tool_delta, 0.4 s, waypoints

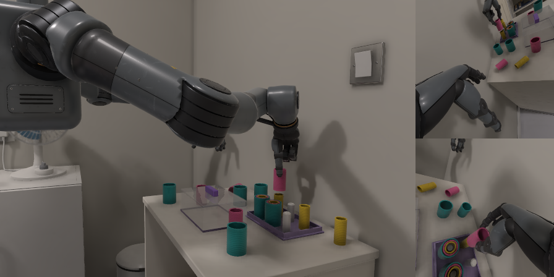R 209 181 898, 0 100 1, 37 0 93, 17, tips 16 21 124, 25 65 125, 6 44 64, -13 42 57. L -5 169 1294, -1 100 0, -86 -1 51, 96, tips 17 13 122, 29 -106 123, 6 -107 125, -18 -107 121. Camera 319, 0 10 99, 100 -1 0

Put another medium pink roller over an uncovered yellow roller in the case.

R501503519501501500485t502512498i499488497m500500500r500499500 L500500500
